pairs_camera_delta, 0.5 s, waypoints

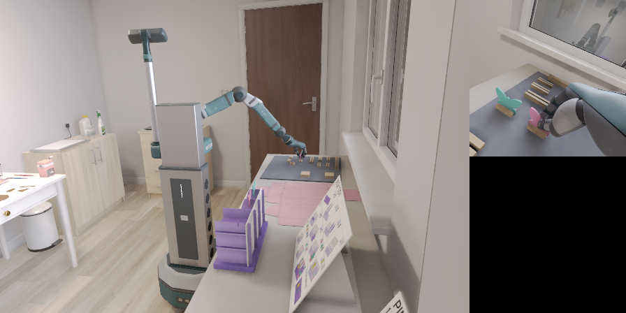R 441 -5 2170, 20 80 56, 96 -4 -29, 0, tips 15 39 124, 21 53 125, 4 53 125. Base. Camera 669, -5 -96 -28

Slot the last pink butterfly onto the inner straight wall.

position x=-58 y=-181 z=-54 rotation rx=-0.1 ry=-0.6 rz=+0.0 thumb thumb_x=+1 thumb_y=+10 thumb_z=-3 index index_x=-1 index_y=-8 index_z=-3 middle middle_x=+1 middle_y=-3 middle_z=-2 | base forward=+0 left=+0 turn_left=+0.0
